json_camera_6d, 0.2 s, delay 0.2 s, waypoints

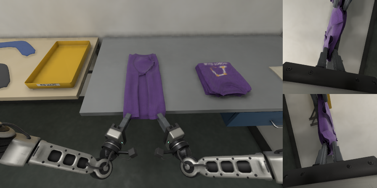R 79 101 578, -41 -66 63, 0 -69 -72, 16. L -55 102 576, 37 -67 64, 0 69 72, 15. Base. Head 0 49. Camera 1302, 0 -66 -75
{"right": {"position": [0.079, 0.101, 0.578], "rotation": [-0.913, 0.297, -0.281, -0.002, -0.690, -0.724], "gripper": 0.016}, "left": {"position": [-0.055, 0.102, 0.576], "rotation": [0.929, 0.268, -0.256, -0.001, 0.691, 0.723], "gripper": 0.015}, "base": [0.000, 0.000, 0.000], "head": [0.001, 0.850]}

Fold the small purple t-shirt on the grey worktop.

{"right": {"position": [0.079, 0.101, 0.578], "rotation": [-0.912, 0.296, -0.282, -0.003, -0.694, -0.720], "gripper": 0.016}, "left": {"position": [-0.055, 0.103, 0.575], "rotation": [0.929, 0.266, -0.257, -0.001, 0.697, 0.717], "gripper": 0.015}, "base": [0.001, 0.000, 0.000], "head": [-0.001, 0.849]}
